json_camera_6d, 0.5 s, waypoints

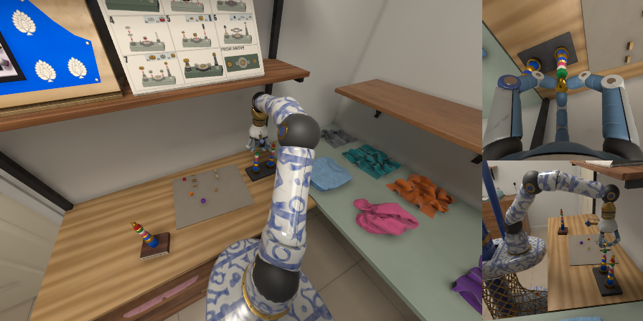R 81 -59 825, 0 72 70, -90 -30 31, 16, tips 0 -19 132, 14 6 131, -13 6 132. Base. Camera 1501, 0 -72 -69
{"arm": {"position": [0.081, -0.059, 0.825], "rotation": [-0.435, 0.628, -0.645, -0.901, -0.303, 0.312], "gripper": 0.016, "thumb": [0.000, -0.019, 0.132], "index": [0.014, 0.006, 0.131], "middle": [-0.013, 0.006, 0.132]}, "base": [0.000, 0.000, 0.000]}

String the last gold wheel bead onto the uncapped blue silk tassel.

{"arm": {"position": [0.081, -0.044, 0.840], "rotation": [-0.434, 0.627, -0.647, -0.901, -0.302, 0.312], "gripper": 0.019, "thumb": [0.000, -0.021, 0.132], "index": [0.015, 0.007, 0.131], "middle": [-0.015, 0.007, 0.132]}, "base": [0.000, 0.000, 0.000]}
